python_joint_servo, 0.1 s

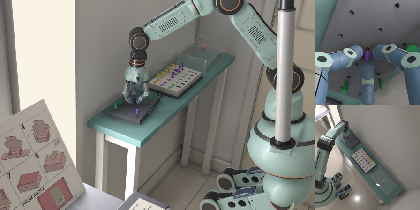R joints -30 28 88 -7 54 25, 458 270 50, 0 1 -100, 99 15 0, 16, tips 0 -16 147, 14 8 147, -14 8 147. Torso joints 157. Base. Camera -288 1576 872, 39 -78 -49, -87 -48 9
arm.servo_j([-0.523, 0.496, 1.531, -0.116, 0.943, 0.435])
arm.gripper.move(0.016)
arm.move_thumb(0.000, -0.016, 0.147)
arm.move_index(0.014, 0.008, 0.147)
arm.move_middle(-0.014, 0.008, 0.147)
torso.move(0.157)
base.move(0.000, 0.000, 0.000)

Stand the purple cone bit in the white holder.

arm.servo_j([-0.523, 0.495, 1.531, -0.116, 0.943, 0.435])
arm.gripper.move(0.006)
arm.move_thumb(0.000, -0.010, 0.147)
arm.move_index(0.009, 0.005, 0.147)
arm.move_middle(-0.010, 0.005, 0.147)
